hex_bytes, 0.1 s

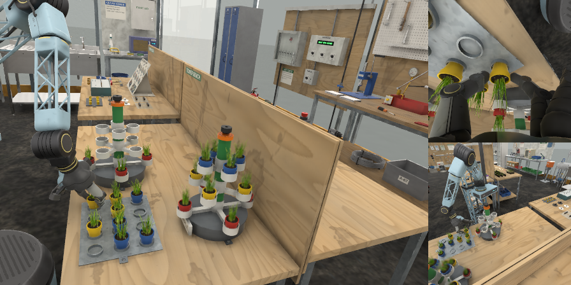R -374 602 857, 20 90 39, -90 0 44, 41, tips 0 -33 176, 30 124 157, 0 32 178, -30 120 161. Camera 1408, 4 37 93, 99 -10 0

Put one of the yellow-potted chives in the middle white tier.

7E47FF7C8800800800D5580080E8018007E281D8007EC8008007CF825
